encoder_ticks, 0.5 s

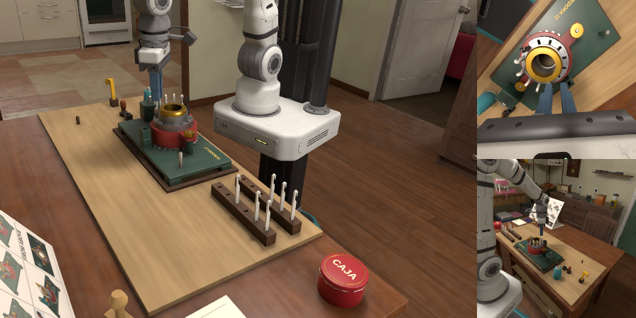R joints 2 6 121 0 53 -128, 457 -11 175, 0 0 -100, 81 59 0, 13. Torso joints 384. Camera 1035 734 527, -67 -55 -49, -65 75 5
2067,2113,3423,2050,2654,592,13,384

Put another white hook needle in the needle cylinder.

1870,2179,3372,2049,2638,1428,16,384
